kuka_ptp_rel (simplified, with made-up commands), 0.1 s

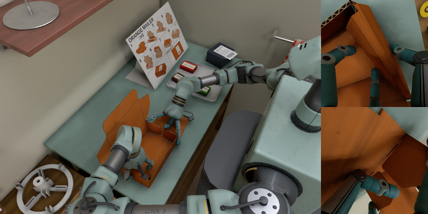R joints 37 43 -59 99 -104 61 103, 442 -89 3, 3 75 -66, -6 66 75, 142, tips 0 32 100, 85 49 139, -99 50 128. L joints 79 33 -102 108 -129 88 142, 443 126 34, 0 -5 -100, -1 100 -5, 64, tips 0 39 147, 34 -28 148, -34 -18 147. Torso joints 406. Base. Camera 137 451 933, 33 -55 -76, -86 -51 -1

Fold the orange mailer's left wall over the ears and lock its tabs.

R: GRIP(127.2)
R: SET_index({index_x -2.1, index_y -1.2, index_z 0.5})
R: SET_middle({middle_x 0.0, middle_y 3.1, middle_z -1.4})
L: GRIP(47.8)
L: SET_thumb({thumb_x 0.0, thumb_y -0.3, thumb_z -1.8})
L: SET_middle({middle_x 0.4, middle_y -1.2, middle_z -0.7})
